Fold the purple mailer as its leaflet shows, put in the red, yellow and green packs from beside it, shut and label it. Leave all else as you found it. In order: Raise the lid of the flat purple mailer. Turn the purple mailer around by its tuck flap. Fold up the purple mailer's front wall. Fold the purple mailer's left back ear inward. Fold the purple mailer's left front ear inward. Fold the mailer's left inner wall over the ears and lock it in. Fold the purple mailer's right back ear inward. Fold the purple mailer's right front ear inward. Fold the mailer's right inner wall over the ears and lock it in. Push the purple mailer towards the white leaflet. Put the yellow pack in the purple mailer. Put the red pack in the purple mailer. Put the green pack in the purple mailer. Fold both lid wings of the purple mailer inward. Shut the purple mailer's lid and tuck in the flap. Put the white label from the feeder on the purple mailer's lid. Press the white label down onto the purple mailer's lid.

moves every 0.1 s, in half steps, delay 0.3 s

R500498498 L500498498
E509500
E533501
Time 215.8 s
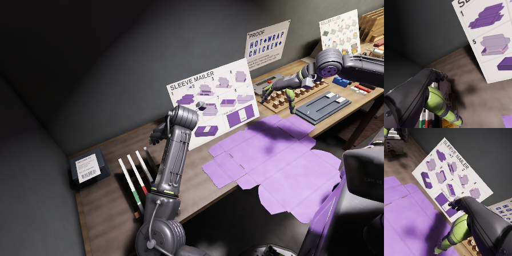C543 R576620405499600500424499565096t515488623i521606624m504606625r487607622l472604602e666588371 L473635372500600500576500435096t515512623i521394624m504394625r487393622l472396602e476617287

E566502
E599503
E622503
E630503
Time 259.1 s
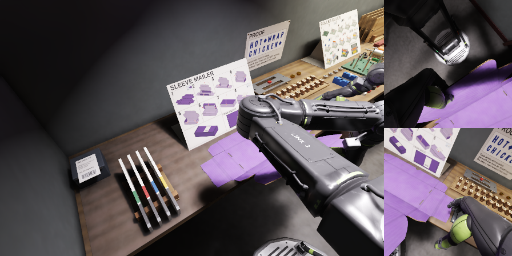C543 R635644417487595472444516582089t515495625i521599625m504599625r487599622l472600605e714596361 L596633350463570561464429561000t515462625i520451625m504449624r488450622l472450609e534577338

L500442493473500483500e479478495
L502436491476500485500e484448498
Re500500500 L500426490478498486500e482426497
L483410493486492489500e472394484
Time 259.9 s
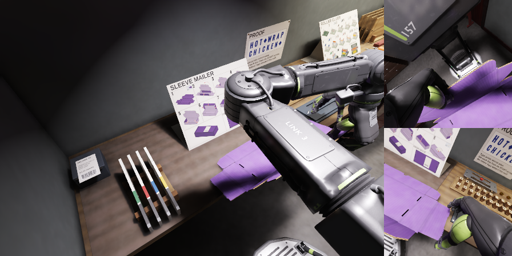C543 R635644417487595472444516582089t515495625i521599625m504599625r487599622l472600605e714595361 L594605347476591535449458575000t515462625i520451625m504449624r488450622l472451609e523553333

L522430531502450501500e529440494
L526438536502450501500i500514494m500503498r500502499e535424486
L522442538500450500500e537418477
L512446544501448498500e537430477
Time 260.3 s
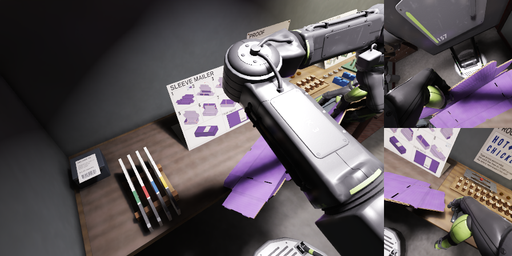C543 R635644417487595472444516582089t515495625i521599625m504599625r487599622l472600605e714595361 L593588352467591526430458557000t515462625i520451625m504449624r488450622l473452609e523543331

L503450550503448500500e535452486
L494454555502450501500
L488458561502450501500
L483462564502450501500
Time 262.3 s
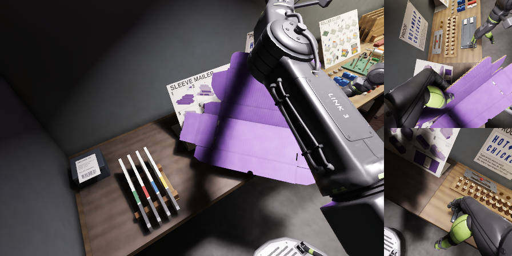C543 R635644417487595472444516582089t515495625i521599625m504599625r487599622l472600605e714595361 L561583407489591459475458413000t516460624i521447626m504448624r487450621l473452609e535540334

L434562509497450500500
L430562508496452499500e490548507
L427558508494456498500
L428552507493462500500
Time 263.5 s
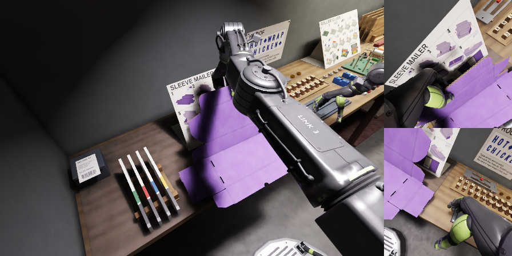C543 R635644417487595472444516582089t515495625i521599625m504599625r487599622l472600605e714595361 L532609413520588456536452420000t516460624i521448626m504448624r487450622l473452609e531558338

hold
L499496494500498500500
hold
hold
hold
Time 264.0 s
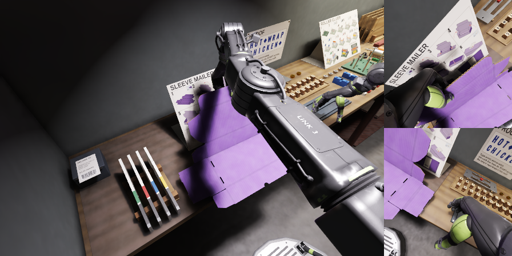C543 R635644417487595472444516582089t515495625i521599625m504599625r487599622l472600605e714595361 L532609413520588456536452420000t516460624i521448626m504448624r487450622l473452609e530558337

L497516498503500500500t500472487i498517493l502501500
L494534501506498502500
L493542502506496502500i496515494
L492540504506496502500t499471486i493512495m500503499
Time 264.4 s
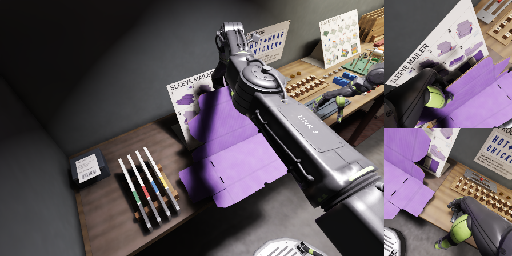C543 R635644417487595472444516582089t515495625i521599625m504599625r487599622l472600605e714595361 L532609413520588456537452420000t516460624i521448626m504448624r487450622l473451609e530559337

L492538504507498500500t500471486i495514494
L495538504509498502500i498517492m500504498l501502499
L496536502509498502500
L497534500506496502500i494514494
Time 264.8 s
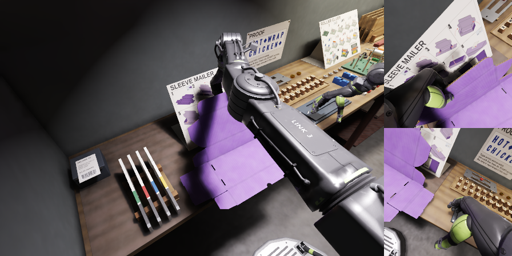C543 R635644417487595472444516582089t515495625i521599625m504599625r487599622l472600605e714595361 L530619415520590460539456419000t514460624i522447626m504448624r487449622l473451610e527563337

L498528499504496501500
L500532493502498501500
L502526491t503473487i499519492m501505498l503505498
Lt503474488i500521491
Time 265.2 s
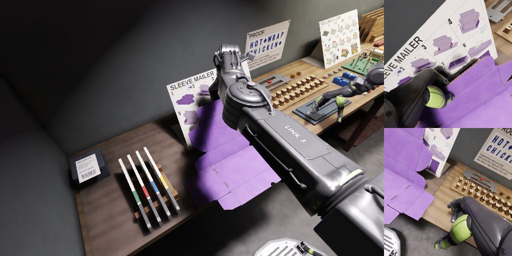C543 R635644417487595472444516582089t515495625i521599625m504599625r487599622l472600605e714595361 L529625417520592466541461418000t515460624i523448626m504448624r487449622l474449610e525567336

L501500496502500501500
hold
L504500495i497519492l501503498
hold
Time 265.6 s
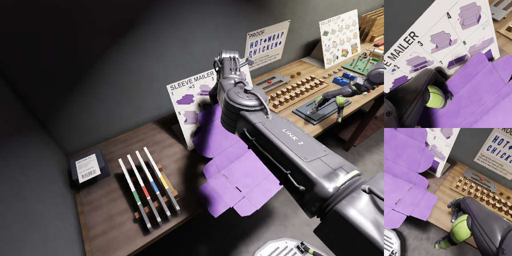C543 R635644417487595472444516582089t515495625i521599625m504599625r487599622l472600605e714595361 L529629416520592466542461418000t515459624i522447626m504448624r487450622l473450610e524568335

hold
L508496496500508500500
L514492495500516500500
L512496497502514501500i499521491m500505497l502502499
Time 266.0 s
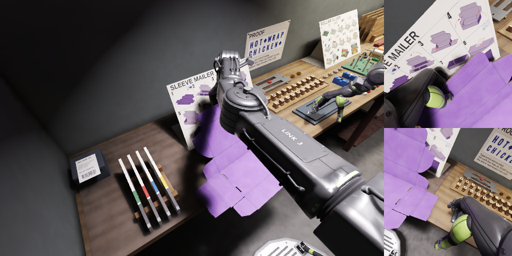C543 R635644417487595472444516582089t515495625i521599625m504599625r487599622l472600605e714595361 L529629416520592467542461418000t515459624i520447626m504448624r487450622l473451609e524568335

L504500498502510501500
hold
Li497520492r500501500l500501500
hold
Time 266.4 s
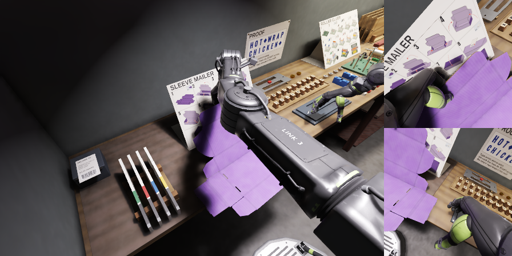C543 R635644417487595472444516582089t515495625i521599625m504599625r487599622l472600605e714595361 L531629416517592465534461414000t515460624i521446627m504448624r487450621l474452608e524568335

hold
hold
Re502484507 L500500497i496518492m501504498
Re509456514
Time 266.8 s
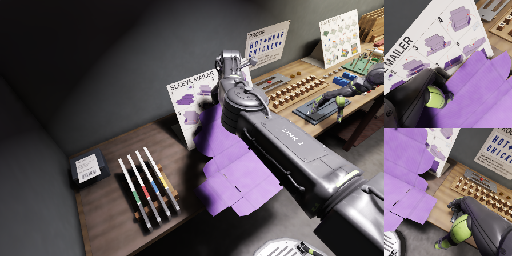C543 R635644417487595472444516582089t515495625i521599625m504599625r487599622l472600605e714595361 L531629416517592465533461414000t516460624i524447627m504449624r487451621l474452608e525568335

Re510438520 Li498520491
Re506434522 Lt501474488i503522491r500502499
Re503440520
R501498496e498456516 Li499521491
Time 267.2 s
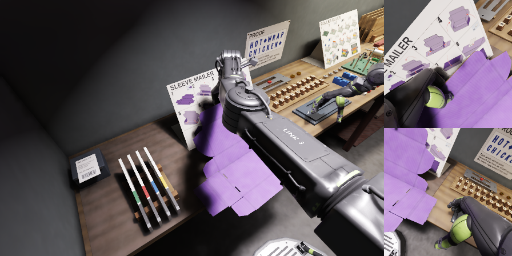C543 R635644417487595472444516581089t515495625i521599625m504599625r487599622l472600605e716587363 L531629417517592465533461414000t515459624i516447626m504448624r487451622l473452609e525568335

Re496470512
Re496480509 Li499519492r501501500l499501500
hold
Re499488504
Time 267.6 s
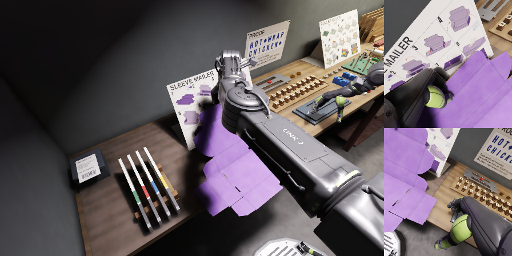C543 R635644417487595472444516582089t515495625i521599625m504599625r487599622l472600605e716576367 L531629416517592465533461414000t517460624i521447626m504449624r487451621l474452609e525568335

Lt499474488i499520491l501501499
hold
hold
Lt498474488i497519492
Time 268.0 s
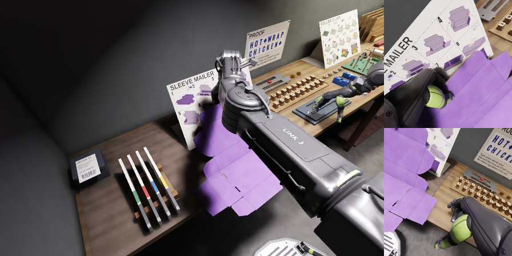C543 R635644417487595472444516582089t515495625i521599625m504599625r487599622l472600605e716573368 L531629416517592465533461414000t516460624i520447626m504449624r488451622l473452609e525568335

hold
hold
R489500484508502503500 L497498500503494502500t498484494i497511496m500503499
R477502468515502506500 L495500504508488503500t499497499i499502499m500501500r499500500l500500501
R464504454520502510500 L492498504510486503500t500501500i500498500m500498500r500498500l500498500
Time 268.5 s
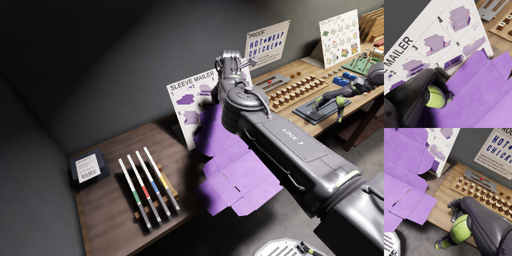C543 R635644417487595472444516582089t515495625i521599625m504599625r487599622l472600605e716573368 L531629416517592465533461414000t517460624i524447627m505449624r488451622l474452608e525568335

R458506446522504511500 L489498504510486503500t500503500i501493501m500496500r500496500l499497500
R455508442523504512500 L486496505510484503500t500506499i500489500m500492500r501489500l499491499
R456508445525504513500 L485492507510484503500t499509499i499489499m500490501r500485501l500483500
R456508445526504512500 L475484507514482501500t499509499i498493499m500492501r500489500l500485500
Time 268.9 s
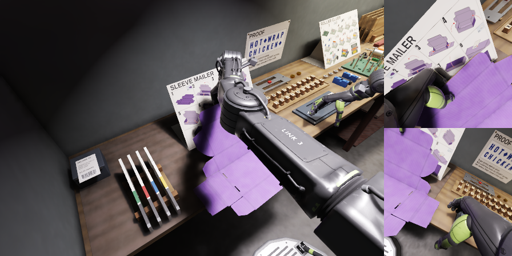C543 R630645410481597484445504584089t515495625i521599625m504599625r487600622l472600605e717570367 L530629418518594470541466415002t517464625i524446626m504448624r487450622l473450609e523568334

R453508443528504513500e491560498 L455466507522478497500t499503500i498498499l500492500
R446508438531504515500 L446448495526480495500m500498500
R443504436534504515500 L466440472525496496500
R446504435534504515500 L500440446519518501500
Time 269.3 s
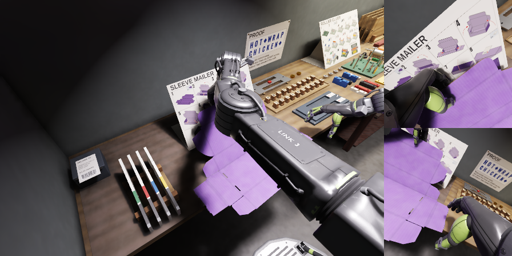C543 R621648401474597500448486584089t515495625i521599625m504599625r487600622l472600605e716576366 L527628420520596480550472418020t516472624i523435626m504438625r488436622l473435609e520567333

R447502436535504513500 L535442422511538508500
R448500439534504511500 L559454409507550515500
R448498439534504511500 L567480405504556515500e456480442
R446496438534502510500 L563512407501558513500e466494452
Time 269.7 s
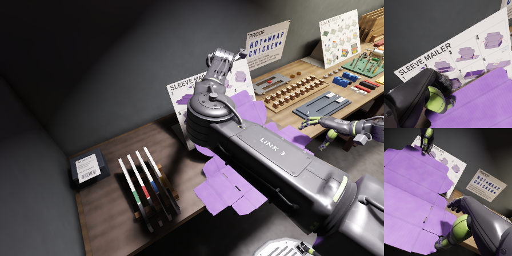C543 R608649387463589526455458579089t515495625i521599625m504599625r487600622l472600605e711603359 L521615414521598498549488414021t516471624i521435625m504436625r488435622l472433609e500560317

R445492437536502509500 L557548415497556510500e473516463
R448494439537504507500 L554576420497556508500e479534472
R455502437536502509500 L555586422495556506500
R469516435532502511500 L551586424497554508500
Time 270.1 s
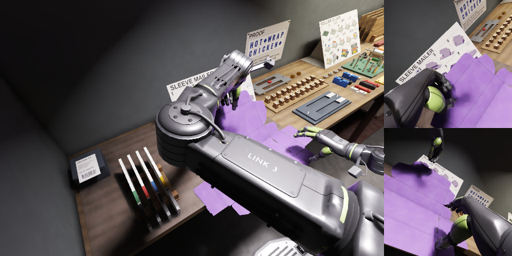C543 R596649374458577548461436566089t515495625i521599625m504599625r487600622l472600605e701624344 L534613395508600495512494401021t516471624i521435625m504436625r488435622l472433609e492559306

R493536438524500511500e479522465 L545590429498554506500
R510552450517500510500e489512482 L532598437499554504500
R509562472511500508500 L509608454500552503500
R500562490508498506500 L493608470503546500500e500548490
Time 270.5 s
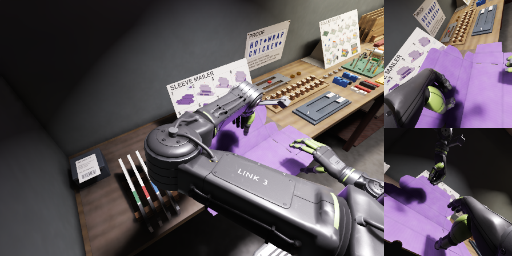C543 R588650363455562565466421551089t515495625i521599625m504599625r487600622l472600605e694632334 L543629380500600492477492403021t516471624i521435625m504436625r488435622l472433609e489565302

R494554501 L483594483504538498500e502538494
R495538504502500501500 L483568490503526500500e504530498
R499518502 L492532494503514500500e503516500
L500506497
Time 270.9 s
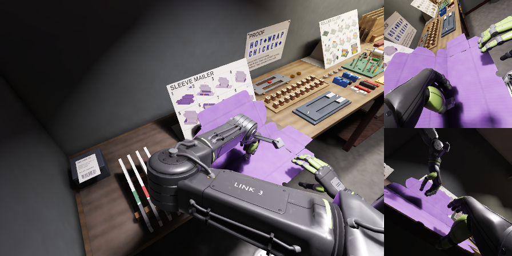C543 R588663357451551571471414542089t515495625i521599625m504599625r487600622l472600605e689636331 L546655369495600494439492421021t516471624i521435625m504436625r488435622l472433609e488578299

hold
hold
hold
hold
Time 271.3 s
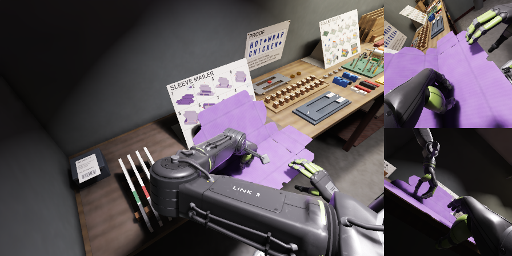C543 R588667357451550571472414542089t515495625i521599625m504599625r487600622l472600605e688636331 L544662369495600495432494427021t516471624i521435625m504436625r488435622l472433609e489580299

R502498501 L503498502
R500500503
L502498501
R501498498
hold
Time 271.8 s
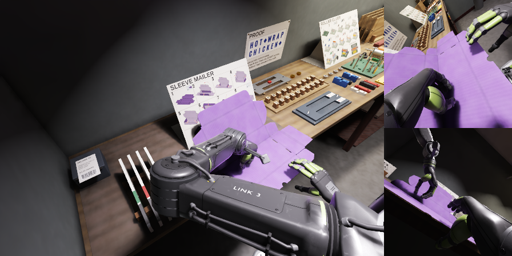C543 R588667357451551571472414542089t515495625i521599625m504599625r487600622l472600605e688636331 L544662369495600496432494427021t516471624i521435625m504436625r488435622l472433609e489580299

hold
R496498509 L503508500
R488500526 L503526502499498502500
R483500540502498501500 L501538506
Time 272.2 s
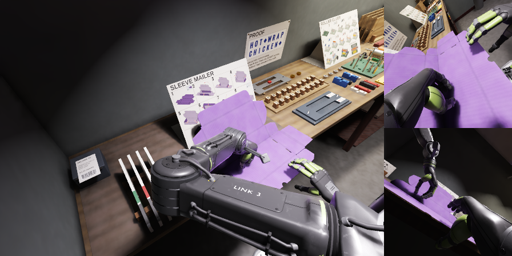C543 R588667358451551571472414542089t515495625i521599625m504599625r487600622l472600605e688636331 L544662369495600495432494427021t516471624i521435625m504436625r488435622l472433609e489580299

R482500541 L499538504
R490484527497498498500 L499530502
R499458504492500494500 Li499495502m499497502
R499442502487500491500 Lt500496500i499495502m500497502
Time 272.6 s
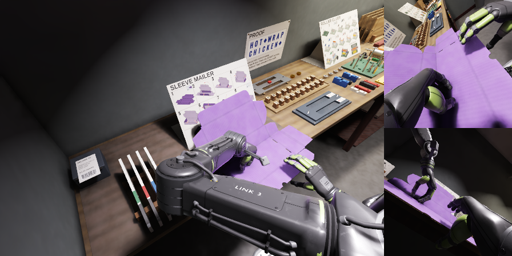C543 R585667365450550571472413541089t515495625i521599625m504599625r487600622l472600605e686637335 L545667371496600496433494426017t516471624i522440623m504438624r488435622l472433609e491583301

R489438514482500487500 Lt500491498i500497501m500498501
R479442532479500485500 Lt501487497i500499501m500500501
R471448543477500483500t500506501e482504524 Lt501488497
R465458551477500483500t500511502e465510534 Lt501492498m500499501
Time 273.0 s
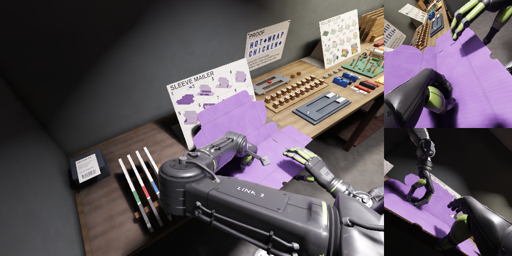C543 R584658366454560566466420549094t515490623i521599625m504599625r487600622l472600605e690635335 L545667371496600496433494426017t515472624i521441623m504439624r488435622l472433609e491584301

R460470558477500483500t501514503e453512540 Lt500500501i500497502
R456486560477500483500t501514503e446510547 Lt499510503i500491504m500493503
R456502560477502483500t500513503e442506549 Li500489504m500492503
R459518556479502485500t501514503 L491526488496500502500t499511502i500488504m500492503
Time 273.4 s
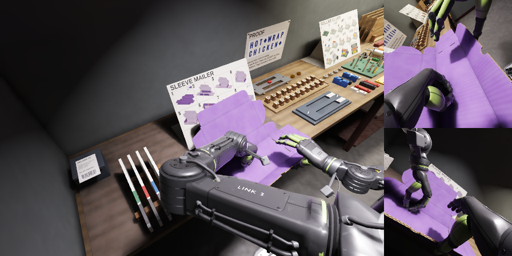C543 R578650375462576553456435562095t515489623i521599625m504599625r487600622l472600605e684636341 L546667372496600497433495426004t516461622i521443622m504441623r488435622l472433609e491584302

R462534554482500487500t501515503 Lt499509502i500487504m499492503
R474532543489502492500t502514502 Lt499508501i500487503
R488520523497502498500t503512502 Li501486503m499492503
R501506506490502493500 Lt500506501i501485504
